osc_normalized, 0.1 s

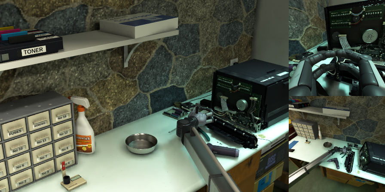R 173 -1275 84, -54 -84 -1, -84 54 -1, 0, tips 18 -9 130, 18 4 130, -18 12 131, -18 -12 130. Camera 428 436 860, 4 -93 -38, -100 -5 1

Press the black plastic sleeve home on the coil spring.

[0.000, 0.000, 0.000, 0.000, 0.000, 0.000, 1.00, 0.000, 0.000, 0.000, 0.000, 0.000, 0.000, 0.000, 0.000, 0.000, 0.000, 0.000, 0.000]
